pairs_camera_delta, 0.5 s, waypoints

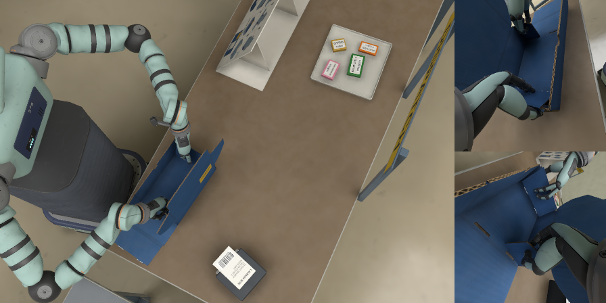R -201 204 1620, 31 50 81, 67 -72 18, 0, tips 15 31 90, 16 43 90, 5 38 53. L -146 -8 1676, 0 10 99, -27 -96 10, 42, tips 10 -17 105, 18 -65 108, 5 -78 105. Base. Camera 2422, -6 -30 -95

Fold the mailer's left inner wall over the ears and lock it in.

R: position x=+0 y=+1 z=+1 rotation rx=+0.1 ry=-0.1 rz=+0.0 grip=+1 thumb thumb_x=+3 thumb_y=+18 thumb_z=-12 index index_x=+3 index_y=-14 index_z=-10 | L: position x=+12 y=+7 z=+0 rotation rx=-0.8 ry=+2.6 rz=-1.6 grip=-18 thumb thumb_x=+3 thumb_y=-9 thumb_z=+0 index index_x=+0 index_y=-2 index_z=+0 middle middle_x=-1 middle_y=+4 middle_z=+0 | base forward=+0 left=+0 turn_left=+0.0
